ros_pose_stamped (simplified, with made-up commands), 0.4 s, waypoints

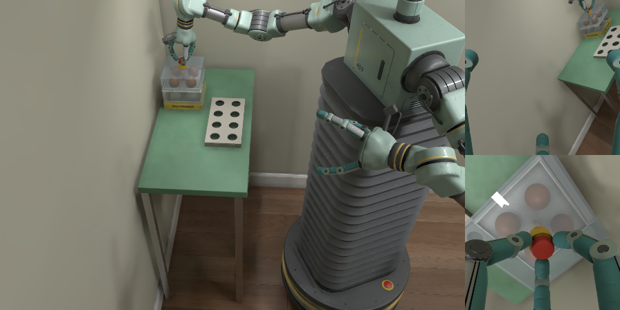R 510 -612 194, 14 -9 -99, -7 -99 8, 28, tips 0 -22 147, 19 11 147, -20 11 146. L 366 248 483, 51 -83 -21, -86 -48 -17, 142, tips 0 82 147, 71 -41 147, -71 -41 147. Base. Camera 836 913 1217, -23 -67 -71, -94 34 -1
right_pose: {position: {x: 0.5102, y: -0.6117, z: 0.1940}, orientation: {x: 0.996, y: -0.035, z: 0.072, w: 0.041}}
right_gripper: {position: 0.0283}
right_thumb: {thumb_x: 0.0000, thumb_y: -0.0222, thumb_z: 0.1468}
right_index: {index_x: 0.0188, index_y: 0.0111, index_z: 0.1468}
right_middle: {middle_x: -0.0196, middle_y: 0.0108, middle_z: 0.1462}
left_pose: {position: {x: 0.3663, y: 0.2481, z: 0.4833}, orientation: {x: 0.644, y: -0.437, z: 0.572, w: 0.259}}
left_gripper: {position: 0.1421}
left_thumb: {thumb_x: 0.0000, thumb_y: 0.0820, thumb_z: 0.1466}
left_index: {index_x: 0.0711, index_y: -0.0410, index_z: 0.1465}
left_middle: {middle_x: -0.0711, middle_y: -0.0410, middle_z: 0.1465}
base: {forward: 0.0000, left: 0.0000, turn_left: 0.000}

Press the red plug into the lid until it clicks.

right_pose: {position: {x: 0.5101, y: -0.6118, z: 0.2201}, orientation: {x: 0.996, y: -0.035, z: 0.072, w: 0.041}}
right_gripper: {position: 0.0286}
right_thumb: {thumb_x: 0.0000, thumb_y: -0.0223, thumb_z: 0.1467}
right_index: {index_x: 0.0193, index_y: 0.0117, index_z: 0.1468}
right_middle: {middle_x: -0.0190, middle_y: 0.0106, middle_z: 0.1462}
left_pose: {position: {x: 0.3662, y: 0.2483, z: 0.4832}, orientation: {x: 0.644, y: -0.437, z: 0.572, w: 0.258}}
base: {forward: -0.0001, left: -0.0001, turn_left: 0.000}
